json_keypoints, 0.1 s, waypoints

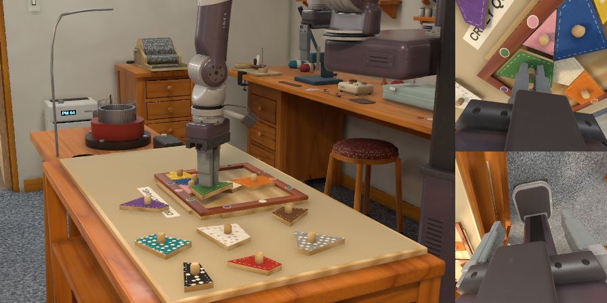R 348 -27 1103, 0 0 -100, 0 -100 0, 94. L 128 532 902, 0 0 -100, 35 -94 0, 13. Base. Camera -833 1272 1281, 75 -61 -26, -63 -77 0
{"right": {"points": [348.5, -26.5, 1223.2, 348.4, 30.4, 1103.1, 348.4, -83.6, 1103.3]}, "left": {"points": [127.7, 531.8, 1021.9, 133.6, 516.5, 901.9, 122.0, 547.1, 901.9]}, "base": [0.0, 0.0, 0.000]}

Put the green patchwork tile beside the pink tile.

{"right": {"points": [349.3, -27.0, 1222.7, 349.1, 29.9, 1102.7, 349.1, -84.1, 1102.8]}, "left": {"points": [127.6, 531.7, 1020.9, 131.8, 522.3, 901.0, 124.5, 540.9, 900.9]}, "base": [0.0, 0.1, -0.001]}
